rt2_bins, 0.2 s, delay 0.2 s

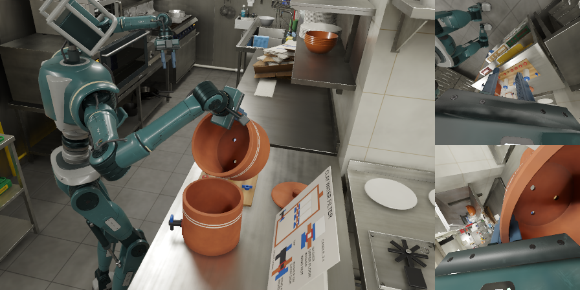R 398 -531 449, 76 31 -58, -53 -22 -82, 9. L 479 200 378, -7 -37 -92, 99 -15 -2, 36. Base. Camera -174 -1316 919, 46 73 -51, 86 -51 4

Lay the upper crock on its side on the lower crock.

0 128 128 128 128 128 128 255 128 128 128 128 128 128 173 159 110 112
